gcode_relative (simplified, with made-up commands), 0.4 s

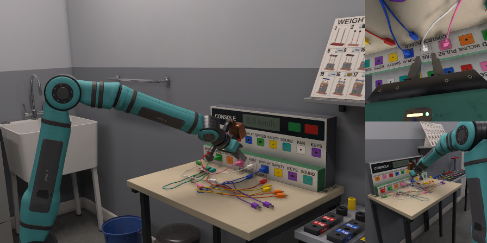R 884 -66 91, 73 18 -66, -23 97 0, 27. Camera 67 -1405 531, 38 91 -18, 92 -39 -4

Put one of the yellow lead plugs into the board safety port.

G91 G1 X-2.2 Y-90.2 Z-17.4 A0.1 B0.5 C-3.8 S26.7
